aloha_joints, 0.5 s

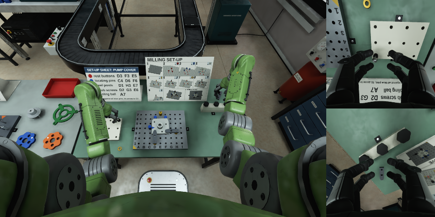R joints 19 27 22 56 131 133 52, 579 -363 130, 1 0 -100, 49 87 0, 30, tips 18 -23 147, 18 23 147, -18 23 146, -18 -23 147. L joints 17 -22 59 74 123 144 17, 424 307 121, 1 0 -100, -1 100 0, 34, tips 18 25 147, 18 -25 147, -18 -25 147, -18 25 147. Torso joints 829. Base. Head 0 60. Camera 89 5 809, 50 0 -86, 0 -100 0
[0.297, -0.389, 1.027, 1.299, 2.153, 2.505, 0.292, 0.27, 0.018, 0.025, 0.147, 0.018, -0.025, 0.147, -0.018, -0.025, 0.147, -0.018, 0.025, 0.147, 0.325, 0.474, 0.381, 0.982, 2.288, 2.324, 0.907, 0.24, 0.018, -0.023, 0.147, 0.018, 0.023, 0.147, -0.018, 0.023, 0.146, -0.018, -0.023, 0.147, 0.829, 0.000, 0.000, 0.000, -0.001, 1.047]

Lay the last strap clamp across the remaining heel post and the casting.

[0.308, -0.417, 1.041, 1.321, 2.152, 2.510, 0.278, 0.27, 0.018, 0.026, 0.146, 0.018, -0.025, 0.147, -0.018, -0.025, 0.147, -0.018, 0.024, 0.147, 0.325, 0.436, 0.414, 1.013, 2.265, 2.359, 0.883, 0.24, 0.018, -0.023, 0.147, 0.018, 0.023, 0.146, -0.018, 0.023, 0.146, -0.018, -0.023, 0.147, 0.829, 0.083, -0.041, 0.004, -0.001, 1.045]
